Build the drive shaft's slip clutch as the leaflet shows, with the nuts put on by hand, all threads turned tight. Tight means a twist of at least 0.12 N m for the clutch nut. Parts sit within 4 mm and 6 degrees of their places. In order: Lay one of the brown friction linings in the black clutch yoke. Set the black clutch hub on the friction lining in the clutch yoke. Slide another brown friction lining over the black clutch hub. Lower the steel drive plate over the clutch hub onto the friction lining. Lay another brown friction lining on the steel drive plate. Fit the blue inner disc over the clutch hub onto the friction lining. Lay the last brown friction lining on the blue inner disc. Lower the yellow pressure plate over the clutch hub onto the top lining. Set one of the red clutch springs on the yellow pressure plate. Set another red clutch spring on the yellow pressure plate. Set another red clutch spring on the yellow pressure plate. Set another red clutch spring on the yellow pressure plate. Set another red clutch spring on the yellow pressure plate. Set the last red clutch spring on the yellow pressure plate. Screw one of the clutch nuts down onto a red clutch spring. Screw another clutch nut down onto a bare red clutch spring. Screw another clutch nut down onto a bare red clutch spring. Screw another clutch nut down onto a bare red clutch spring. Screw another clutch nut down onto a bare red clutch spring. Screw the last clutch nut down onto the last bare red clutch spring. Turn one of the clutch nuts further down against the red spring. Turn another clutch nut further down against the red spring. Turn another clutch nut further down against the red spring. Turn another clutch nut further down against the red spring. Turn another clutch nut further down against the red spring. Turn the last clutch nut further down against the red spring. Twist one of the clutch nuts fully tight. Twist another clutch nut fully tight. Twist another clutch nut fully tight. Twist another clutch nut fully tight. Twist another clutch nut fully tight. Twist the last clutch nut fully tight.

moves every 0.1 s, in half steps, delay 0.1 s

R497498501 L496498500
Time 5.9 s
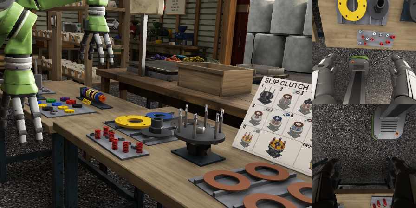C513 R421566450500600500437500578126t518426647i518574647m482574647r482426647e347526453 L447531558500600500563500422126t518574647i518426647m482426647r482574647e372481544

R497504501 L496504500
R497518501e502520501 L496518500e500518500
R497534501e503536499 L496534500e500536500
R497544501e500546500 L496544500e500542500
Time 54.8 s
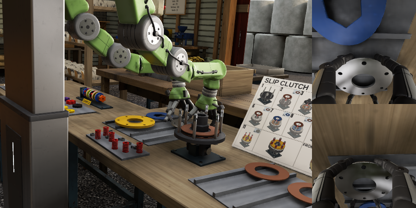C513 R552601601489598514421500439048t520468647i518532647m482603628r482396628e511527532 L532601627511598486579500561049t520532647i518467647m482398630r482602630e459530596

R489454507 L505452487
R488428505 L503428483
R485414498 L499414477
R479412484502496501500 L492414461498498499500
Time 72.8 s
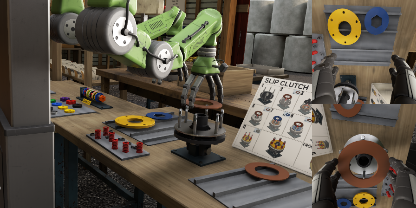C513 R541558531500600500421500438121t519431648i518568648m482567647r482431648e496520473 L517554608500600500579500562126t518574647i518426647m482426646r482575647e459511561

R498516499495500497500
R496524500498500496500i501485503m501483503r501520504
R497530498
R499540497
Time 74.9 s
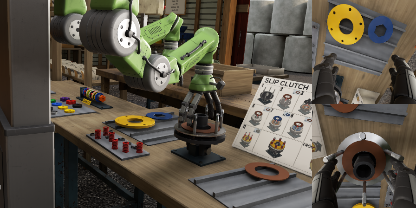C513 R541569531502600498421501438126t518427647i518571648m482571647r482429648e495526473 L515561616500600499551500586126t518574647i518426647m482426646r482575647e460517566

R532426472499502502500i500502499r500498499 L492520526501466498500
R560456451499504502500t500499499i500502499m500501500 L492522526501466498500
R575480437499504502500r500499499 L492522526500464500500
R581492431500504500500 L493522524500464500500
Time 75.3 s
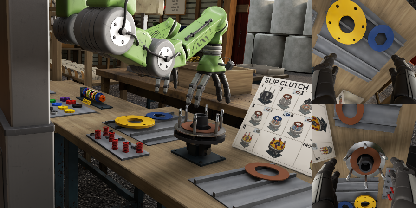C513 R550555525501600498420500440126t518426647i518573647m482574647r482427647e500517472 L513566623500600500526500596126t518574647i518426647m482426646r482575647e461520569

R582496432500504500500 L493522524502464501500
R580496433500504500500 L492522526502464501500
R578496432500504500500 L492520526501464498500
R580496433501506498500 L490520526501464498500
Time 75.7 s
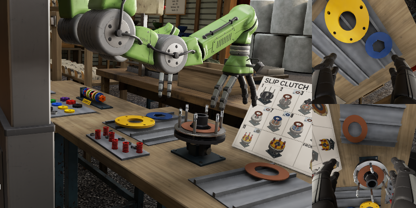C513 R568555510500600499418499442126t518426646i518574647m482574647r482426646e508515470 L512571628500600500499500600126t518574647i518426647m482426646r482575647e461522572

R580496433 L490522526500466500500
R580494433500504500500e547466490 L492522526500466500500e503504511
R580494433500504500500 L492522526502464501500
R576494435501506498500 L492522526502464501500
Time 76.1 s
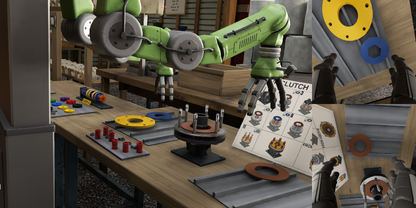C513 R586554496499600499416499445126t518426646i518574647m482574647r482426646e519510468 L511576635500600500472500596126t518574647i518426647m482426646r482575647e462523576

R564498444 L492522526501464498500
R549496459 L492520526501464498500
R524498479 L490522526500464500500
R506498494 L491522525500466500500
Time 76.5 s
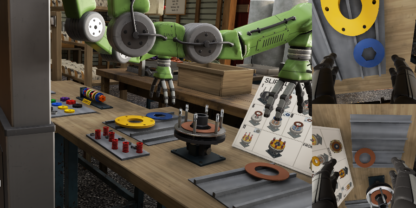C513 R599553486499600500415499447126t518426646i518574647m482574647r482426646e526507466 L509582640500600500447500585126t518574647i518426647m482426646r482575647e462523580

L491526520501474498500
L493530512501484498500
R497498498500502500500 L497520505502492501500
hold
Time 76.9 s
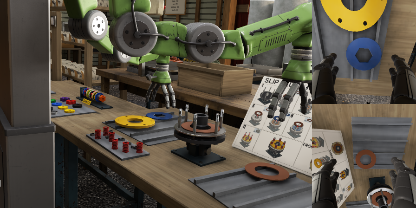C513 R599553486500600500415500447126t518426646i518574647m482574647r482426646e526508466 L508588644500600499434500575126t518574647i518426647m482426646r482575647e462523582

hold
hold
hold
hold
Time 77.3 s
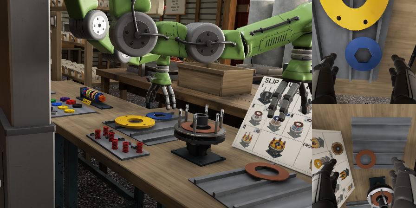C513 R599553486500600500415500448126t518426646i518574647m482574647r482426646e526508466 L508588644499600500433499574126t518574647i518426647m482426646r482575647e463523582

hold
L499520497
L500542496499500497500
L499554495499502497500
L499552497
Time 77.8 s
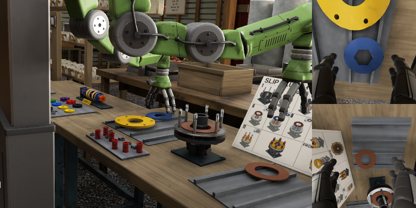C513 R599553486500600500415500448126t518426646i518574647m482574647r482426646e526508466 L508594644500600500433500575126t518574647i518426647m482426646r482575647e463525582

L499542497
L499524497
L498510496
hold
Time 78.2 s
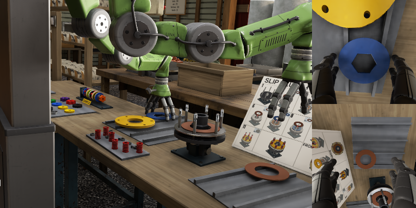C513 R599553486500600500415500448126t518426646i518574647m482574647r482426646e526508466 L508602644500600500434500575126t518574647i518426647m482426646r482575647e463525583

L498498499
hold
Lt500497500i500503500m500503500r500497500
Lt500491500i500509500m500509500r500491500
Lt500488500i500511500m500512500r500488500
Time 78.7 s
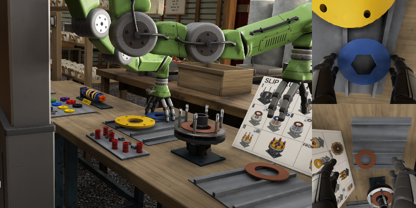C513 R599553486500600500415500448126t518426646i518574647m482574647r482426646e526508466 L508602644501600500434500575126t518572647i518428647m482428647r482573647e463525583

Lt500490500i500510500m500510500r500490500
Lt500493503i500513504m500514504r500487504
Lt500478505i500536505m500537505r500465505
Lt500462503i500558499m500559498r500443499
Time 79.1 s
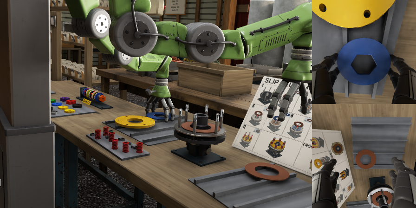C513 R599553486500600500415500448126t518426646i518574647m482574647r482426646e526508466 L509602644500600500434500575117t518566647i518434647m482434647r482566647e463525583

Lt500460501i500560497m500559496r500441497
Lr500441496
hold
Lm500558495
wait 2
L498470496
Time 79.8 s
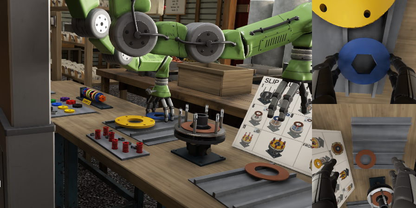C513 R599553486500600500415500448126t518426646i518574647m482574647r482426646e526508466 L509602644500600500434500575114t520565648i518435648m482436648r482564648e463525583

L500442491
L509426468500496500500
L515422437500492500500
L522430413500490500500
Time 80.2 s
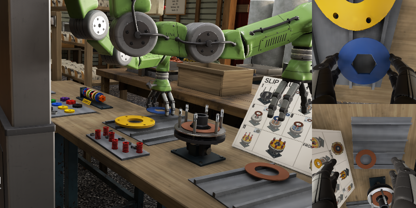C513 R599553486500600500415499448126t518426646i518574647m482574647r482426646e526508466 L510591639500600500432500574114t520565648i518435648m482436648r482564648e461527576

L525442404500490500500
L527450400498488499500t497462501i501559496m501558495r501442496
L528450403497488501500i501559496m501558495r501442496
L528450403497488501500i501559496m501558495r501442496
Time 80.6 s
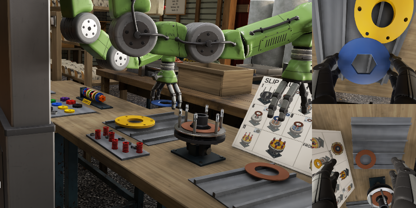C513 R599553485500600500415500448126t518426646i518574647m482574647r482426646e526508466 L515580619501600500427500568114t520565648i518435648m482436648r482564648e460530565

L528452403498488499500i502559496m502558495r502442496
L527452400500488500500i502559496m502558495r502442496
L527450400499490502500i502559496m502558495r502442496
L527448400497490501500i502559496m502558495r502442496
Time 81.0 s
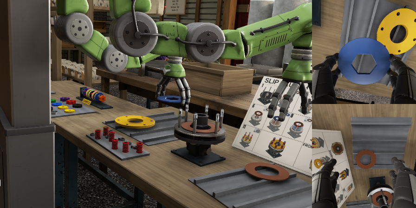C513 R599553486500600500415499448126t518426646i518574647m482574647r482426646e526508466 L521570599500600501421500561114t520565648i518435648m482436648r482564648e459529556

L526450402498488499500i502559496m502558495r502442496
L526456402498488499500i502559496m502558495r502442496
L526462397498488499500i502559496m502558495r502442496
L527472396498488499500i502559496m502558495r502442496
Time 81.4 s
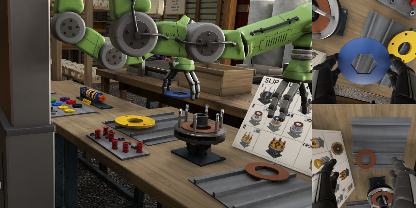C513 R599553485500600500415500448126t518426646i518574647m482574647r482426646e526508466 L528561577500600500416500554114t520565648i518435648m482436648r482564648e460525549

L528480394498488499500i502559496m502558495r502442496
L528488394497488501500i502559496m502558495r502442496
L525494395497488501500i502559496m502558495r502442496
L525494395498488499500i502559496m502558495r502442496
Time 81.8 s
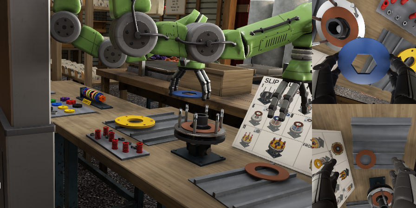C513 R599553485500600500415500448126t518426646i518574647m482574647r482426646e526508466 L534558555500600500411500546114t520565648i518435648m482436648r482564648e464523543

L526496397498488499500i502559496m502558495r502442496
L522496413498490499500i503559496m503558495r503442496
L516496435498494499500i503559496m503558495r503442496
L506494465i503559496m503558495r503442496
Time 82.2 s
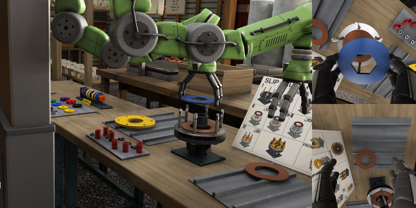C513 R599554485500600500415500448126t518426646i518574647m482574647r482426646e526508466 L540558534500600500408500538114t520565648i518435648m482436648r482564648e469523537

Li503559496m503558495r503442496
L497496501i503559496m503558495r503442496
Li503559496m503558495r503442496
Li503559496m503558495r503442496
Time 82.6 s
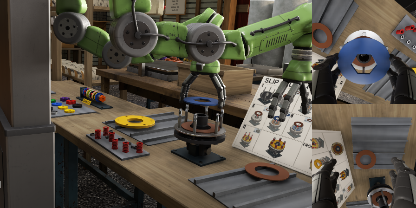C513 R599554485500600500415500448126t518426646i518574647m482574647r482426646e526508466 L541558531500600499408500538114t520565648i518435648m482436648r482564648e469523536

Li503559496m503558495r503442496
Li503559496m503558495r503442496
Li503559496m503558495r503442496
Li503559496m503558495r503442496
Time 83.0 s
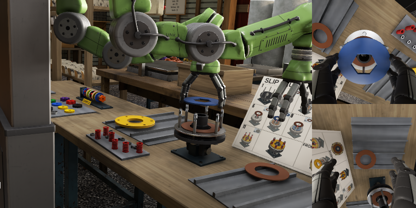C513 R599554485500600500415500448126t518426646i518574647m482574647r482426646e526508466 L541558531500600499408500538114t520565648i518435648m482436648r482564648e469523536

Li503559496m503558495r503442496
L494496503t497462501i503559496m503558495r503442496
Li504559496m503558495r504442496
Li504559496m504558495r504442496
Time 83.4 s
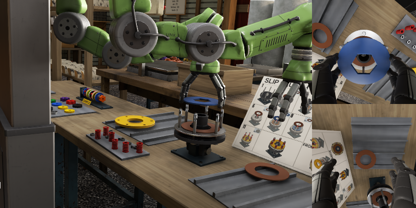C513 R599554485500600500415500448126t518426646i518574647m482574647r482426646e526508466 L541558532500600499408500538114t519565648i518435648m482436648r482564648e469523536

Li504559496m504558495r504442496
Li504559496m504558495r504442496
Li504559496m504558495r504442496
L497502501500498500500i504559496m504558495r504442496
L499508502500496500500i504559496m504558495r504442496
L499516502i504559496m504558495r504442496e500508500
L499522502i504559496m504558495r504442496e496508500
